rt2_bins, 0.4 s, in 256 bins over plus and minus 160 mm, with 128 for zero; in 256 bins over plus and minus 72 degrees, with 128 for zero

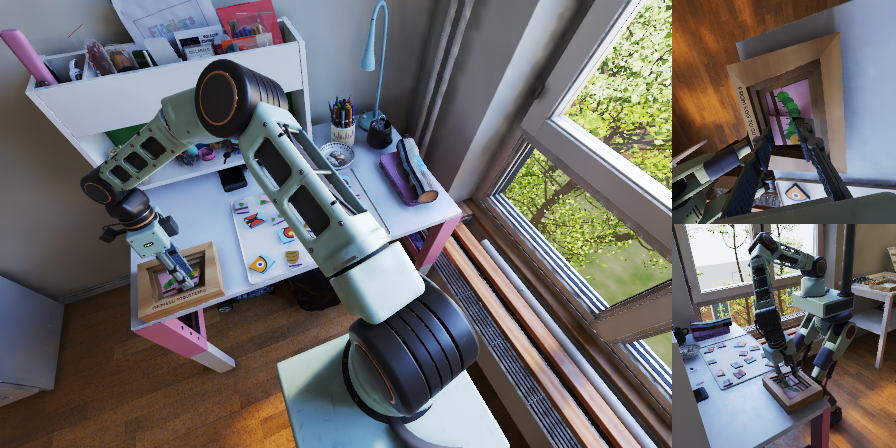R 423 341 51, -27 -6 -96, 96 6 -27, 38. Base. Head -22 55. Camera -13 108 728, 53 -21 -82, -37 -93 0

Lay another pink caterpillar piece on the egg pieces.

0 128 127 125 132 129 127 176 128 128 128 128 128
